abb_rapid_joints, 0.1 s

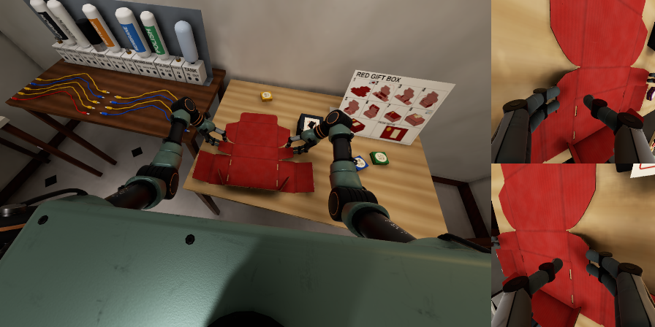R joints 30 6 64 36 -94 90, 574 -164 71, 1 52 -86, 0 -86 -52, 34, tips 0 -24 145, 12 27 148, -12 27 147. L joints 30 8 62 38 -94 88, 575 185 70, 0 -52 -85, 0 -85 52, 35, tips 0 24 145, 12 -28 147, -12 -28 147. Torso joints 757. Base. Camera 116 8 739, 46 5 -89, 12 -99 0
T_ROB_R: MoveAbsJ [29.6,5.6,63.6,36.2,-93.5,89.7], vmax, fine, tool0;
T_ROB_R: g_MoveTo 34.3;
T_ROB_R: Set_thumb [0.0,-24.1,145.2];
T_ROB_R: Set_index [11.5,27.1,147.6];
T_ROB_R: Set_middle [-11.5,27.3,147.5];
T_ROB_L: MoveAbsJ [30.4,8.0,61.8,38.2,-93.8,88.0], vmax, fine, tool0;
T_ROB_L: g_MoveTo 34.7;
T_ROB_L: Set_thumb [0.0,24.0,145.3];
T_ROB_L: Set_index [11.5,-27.7,147.4];
T_ROB_L: Set_middle [-11.5,-27.9,147.5];
Set_torso [756.6];
Set_base [0.0,0.0,0.0];

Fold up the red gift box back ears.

T_ROB_R: MoveAbsJ [30.1,4.5,63.9,38.7,-94.6,90.7], vmax, fine, tool0;
T_ROB_R: g_MoveTo 21.1;
T_ROB_R: Set_thumb [0.0,-24.0,145.9];
T_ROB_R: Set_index [11.5,14.3,145.1];
T_ROB_R: Set_middle [-11.5,13.3,144.5];
T_ROB_L: MoveAbsJ [30.4,7.0,63.0,41.0,-94.7,89.5], vmax, fine, tool0;
T_ROB_L: g_MoveTo 21.2;
T_ROB_L: Set_thumb [0.0,23.6,145.9];
T_ROB_L: Set_index [11.5,-13.7,144.4];
T_ROB_L: Set_middle [-11.5,-13.9,144.5];
Set_base [-0.1,0.1,0.0];
